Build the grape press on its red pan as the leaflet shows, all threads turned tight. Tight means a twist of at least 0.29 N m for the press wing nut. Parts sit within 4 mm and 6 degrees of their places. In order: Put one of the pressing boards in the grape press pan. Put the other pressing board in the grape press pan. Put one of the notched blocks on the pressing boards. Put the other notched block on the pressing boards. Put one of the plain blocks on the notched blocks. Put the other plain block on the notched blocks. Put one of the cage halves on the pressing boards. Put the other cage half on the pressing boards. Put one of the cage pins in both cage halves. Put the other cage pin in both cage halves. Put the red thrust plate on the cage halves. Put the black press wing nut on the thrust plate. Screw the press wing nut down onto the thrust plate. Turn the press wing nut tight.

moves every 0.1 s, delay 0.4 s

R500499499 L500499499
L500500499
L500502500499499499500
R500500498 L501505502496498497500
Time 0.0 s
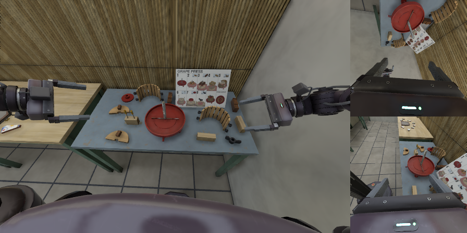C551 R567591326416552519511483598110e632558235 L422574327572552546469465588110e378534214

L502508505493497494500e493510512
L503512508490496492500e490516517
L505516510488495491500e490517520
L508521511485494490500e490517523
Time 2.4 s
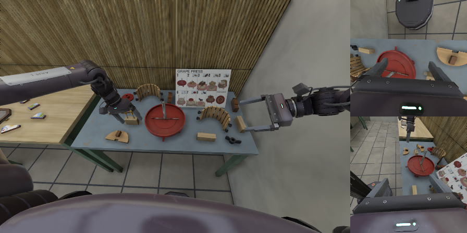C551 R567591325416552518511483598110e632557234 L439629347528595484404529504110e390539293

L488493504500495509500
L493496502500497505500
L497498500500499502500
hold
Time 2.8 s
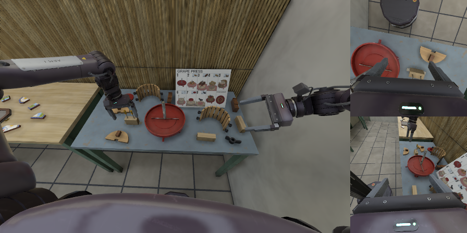C551 R567591325416552518511483598110e631557234 L432627350508598484401507492110e397533297

hold
hold
hold
hold
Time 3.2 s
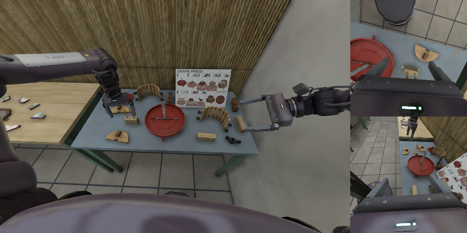C551 R567591325416552518511483598110e631557234 L430625352502599484401500488110e399531298

L499499498
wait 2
R490498502500500500460
R479497507500500500460
R468496512500500500460
R460495515 L499500499
R457495516
R460495515501500500460
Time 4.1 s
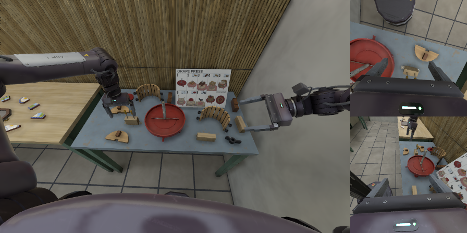C551 R565591326416552518511484598110e631558235 L430625352502599484401500489110e399531298

R469496511501500500472
R480497507
R490498502
hold
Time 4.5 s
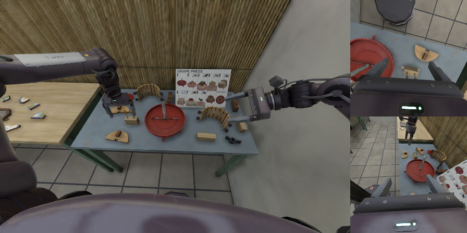C551 R549589332416551518511484598086e628567247 L430625351502599484401500489110e399531298

hold
hold
hold
hold
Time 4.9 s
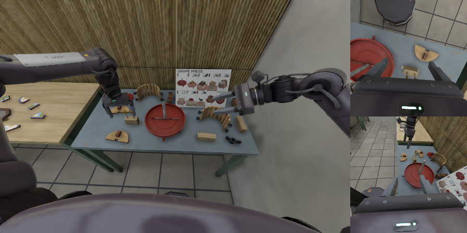C551 R540588336416551518511483598058e625571255 L430625351502599484401500489110e399531298

hold
R500499498
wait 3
B502501500
B507504500
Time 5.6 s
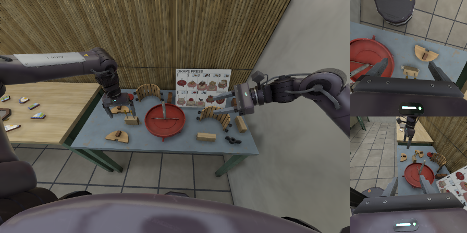C551 R540588336416551518511483598058e625571255 L430625351502599484401500489110e399531298

B514508500
B522512499
B529515499
B534519499
B539522499
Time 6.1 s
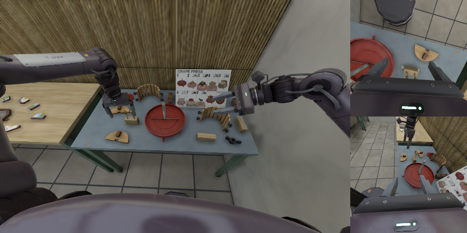C551 R540588336416551519511483598058e625571256 L430625352502599484401500489110e399531299

B542523499
B544524499
B546525499
B546525498
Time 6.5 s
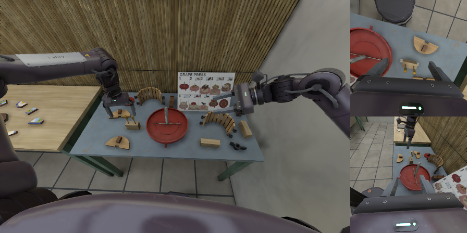C551 R539588337416551518511483598058e625571256 L430625352502599484401500489110e399531299

B545524498
B542523499
B539522499
B534519499
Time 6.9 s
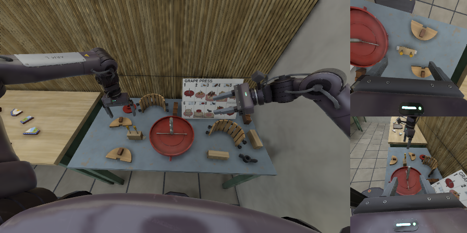C551 R540588336416551519511483598058e624571258 L430625352502599484401500489110e398531301

B528515499
B521512500
B515508500
B508504499
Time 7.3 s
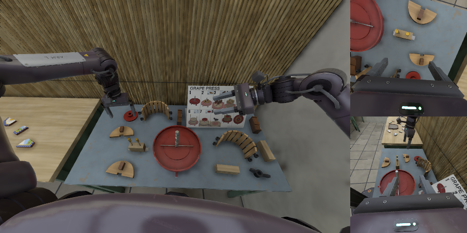C551 R540588336416551518511483598058e625571256 L430625351502599484401500489110e398531299

hold
hold
hold
hold
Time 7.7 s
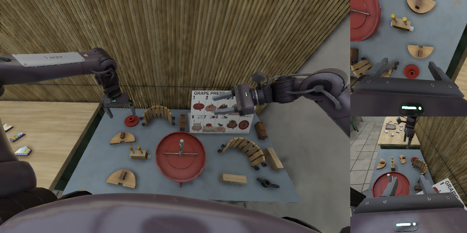C551 R540588335416552518511483598058e626571253 L430625351502599484401500489110e399531297

hold
L495507501500500500460
L489514500500500500460
L483522500500500500460
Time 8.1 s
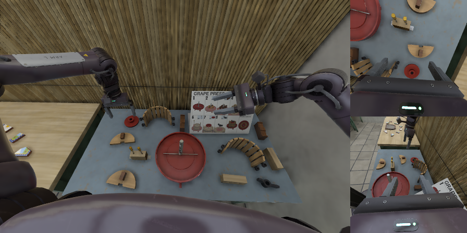C551 R540588336416551519511483598058e625571255 L430625351502599484401500489110e399531298

L479528501
L475533502501500500460
L473535503501500500466e499524505
L475533503e500524505
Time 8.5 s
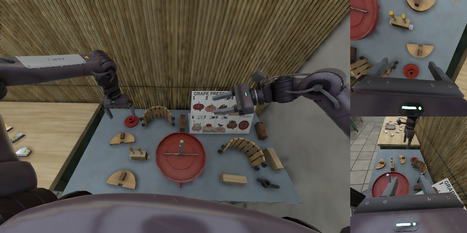C551 R540588336416551518511483598058e625571255 L427630352502599484401500489106e398533298

L479528502500500500500e500524504
L485520501
L490513500
L495506500
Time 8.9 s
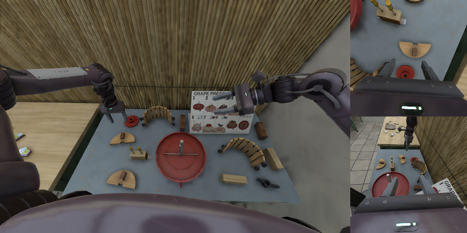C551 R540588336416551519511483598058e625571255 L417642353502599484401500489070e397540299

hold
hold
hold
hold
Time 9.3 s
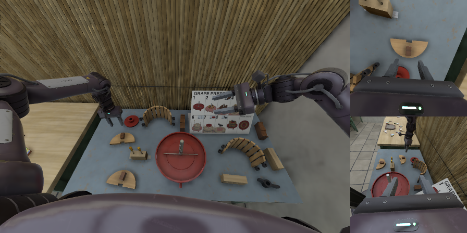C551 R540588336416551518511483598058e626571255 L410652354502599484401500489050e397547300

hold
hold
hold
L501498498
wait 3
L501507497
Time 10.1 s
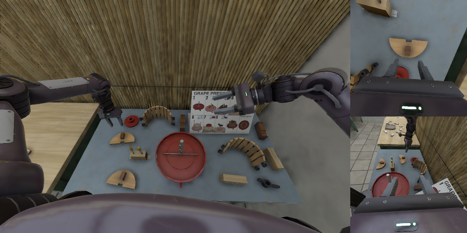C551 R540588336416551518511483598058e626571255 L410653354502599484401500489050e397547300

L502516496e502515504
L502525495
L501531494
L502531494
L502529495
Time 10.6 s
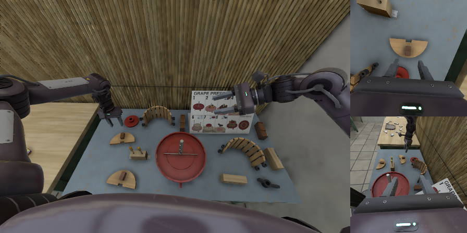C551 R540588336416551518511483598058e625571255 L410654354502599484401500489050e397548300

L501525495
L500520496
R500499498 L501516497501500500500
L501512497
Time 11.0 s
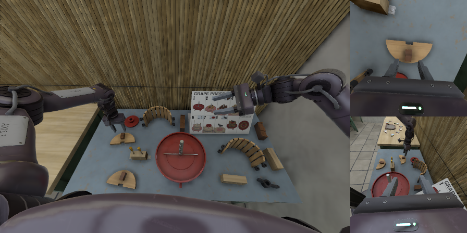C551 R540589336416551518511483598058e626571255 L411667352502599484401500489050e399556301

L500506497
L500501498
hold
L500499499500500500460
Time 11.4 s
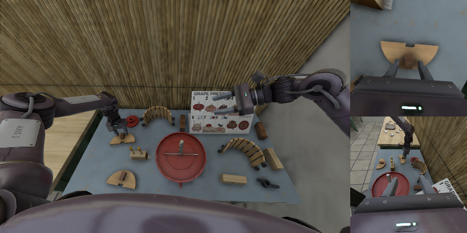C551 R540588336416551518511483598058e626571255 L411678351502599484401500489050e401563303

L500499499500500500460
L500499499500500500460
hold
hold
L500499498500500500460
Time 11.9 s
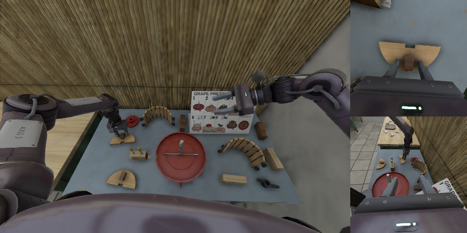C551 R540588336416551518511483598058e626571255 L411679350502599484401500489050e401563303

hold
hold
hold
hold
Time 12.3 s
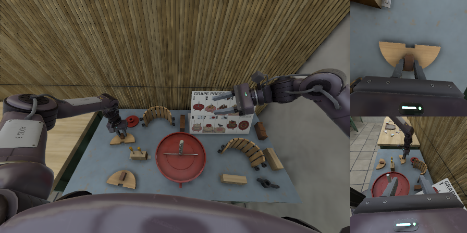C551 R540588336416551518511483598058e626571255 L411679350502599484401500489021e401563303

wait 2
L502490499
L506482498
L517476496500501500500
L529474493500502500500
L538473492500502500500
L544473492500503500500
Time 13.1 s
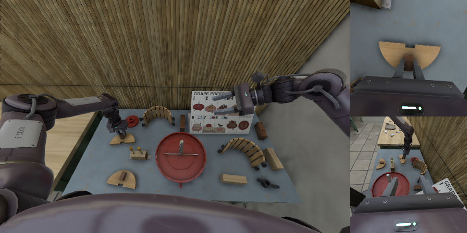C551 R540588336416551518511483598058e626571255 L411677350502599484401500489021e401562302

L546474493500504500500
L547476493500504500500e515488512
L548480491499504500500
L549483490499503500500
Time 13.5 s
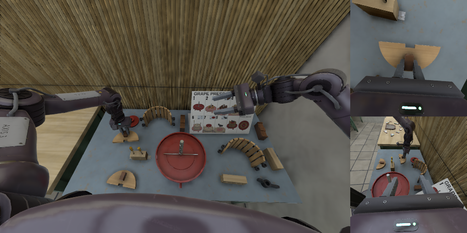C551 R540588336416551518511483598058e626571255 L425665348501599485400500491021e399555302

L549487489500503500500
L550491489500503500500
L551496488
L550499487500502499500
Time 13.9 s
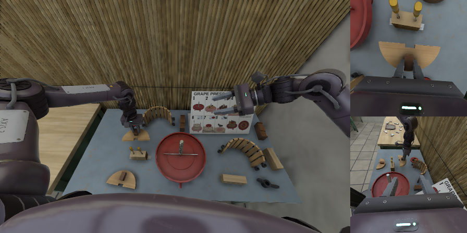C551 R540589336416551518511483598058e625571255 L446656345500599484400500497021e405551306

L550500486
L550501487e537504513
L550502486500501500500
L549503486
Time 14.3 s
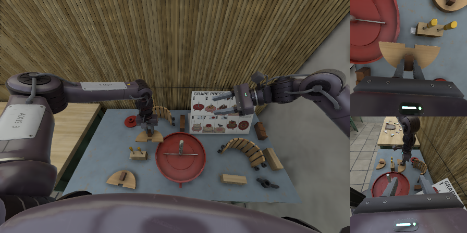C551 R540589336416551518511483598058e625571255 L468653340499599484400499501021e417553312

L545503487
L539503489e536502503
L529502491e530497502
L518501494e521496500
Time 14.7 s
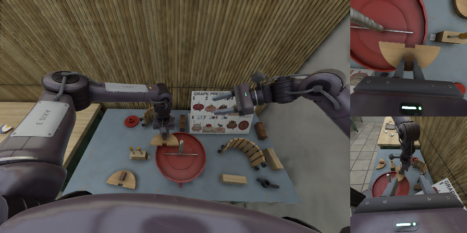C551 R539589336416551518511483598058e625571255 L488654336499599484400500502021e429554316

L508499496e511500501
L501499498e505502501
Le502501500
hold
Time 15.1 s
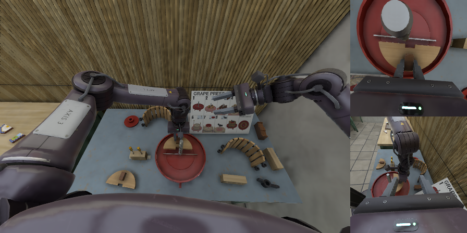C551 R539588336416551518511483598058e625571255 L505655331499599484400499503021e443555317

L499500499
L499507498
L498514496501500500500
L498513495
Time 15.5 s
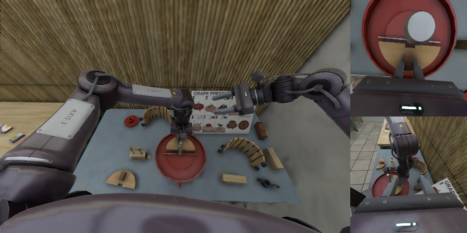C551 R539588336416551518511483598058e625571255 L508656330499599484400500503021e446554317

L498508494501499499500
L499506495
L499505496
L499503497
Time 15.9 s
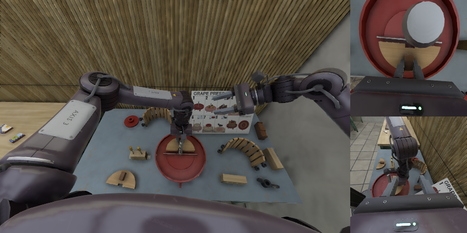C551 R539588336416551518511483598058e625571255 L507660329499599485400500503021e446557317

hold
L499500499
hold
L499500499501500500517
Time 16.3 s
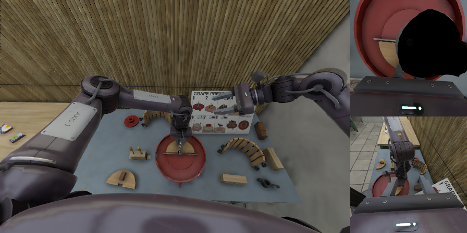C551 R539588336416551518511483598058e625571255 L508663328500599486400500502021e445558317

hold
hold
L499500499500500500500
hold
hold
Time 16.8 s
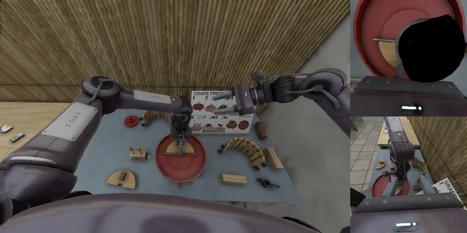C551 R539588336416551518511483598058e625571255 L508663328500599486400500502021e445559317

hold
hold
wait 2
L498500500
hold
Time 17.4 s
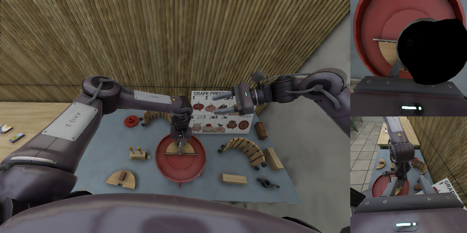C551 R539588336416551518511483598058e625571255 L507663328500599486400500502038e446559317

hold
L498499499
hold
L499498499
L499490499
L498480499
L490473500499501500500
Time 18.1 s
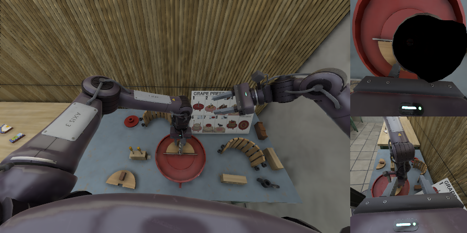C551 R539588336416551518511483598058e625571255 L507663328500599486400500502038e445559317

L479471500499502500512
L465479496498503500500
L454488490496504500500
L450494482496504500500
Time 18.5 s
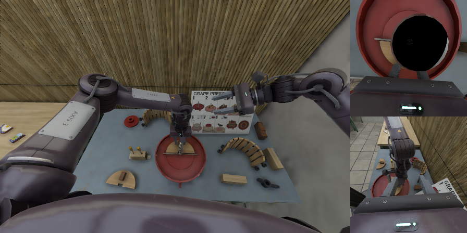C551 R539588336416551518511483598058e625571255 L507659328500599486400500502038e444556317

L452496477497503500500e460492489
L454497473497503501500
L455498470497503501500
L456499470498503500500
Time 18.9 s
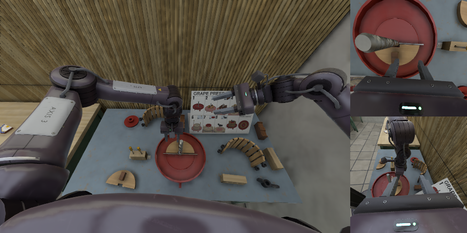C551 R539588336416551518511483598058e625571255 L493650327499598482400500506050e430550316

L456500470498502500500
L455501471498502501500
L455502472498502501500
L454504474498502500500
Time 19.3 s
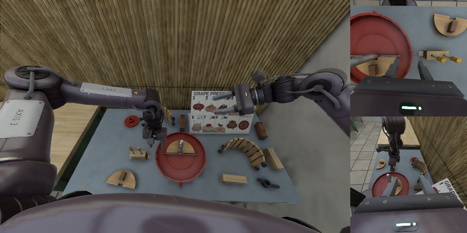C551 R540588336416551518511483598058e625571255 L471649314498598478401500512050e407548307

L454505477498502500500e469500467
L456506481498502501500
L461506487
L471505491499501501500
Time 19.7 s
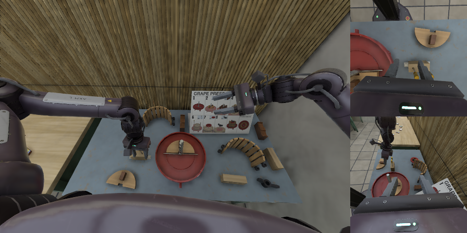C551 R540588336416551518511483598058e625571255 L451649302497597476401500515050e390548294

L481503495499501500500
L490501497
hold
hold
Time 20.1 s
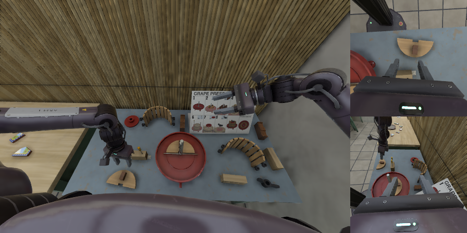C551 R540588336416551518511483598058e626571255 L435652295496596474401500517050e382549283

hold
hold
hold
hold
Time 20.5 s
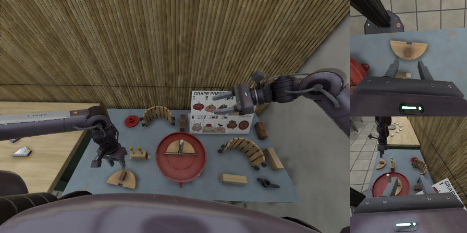C551 R540588336416551518511483598058e626571255 L430653294496596473402501518050e379550278

L501500499
hold
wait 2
L499507497
L499516495
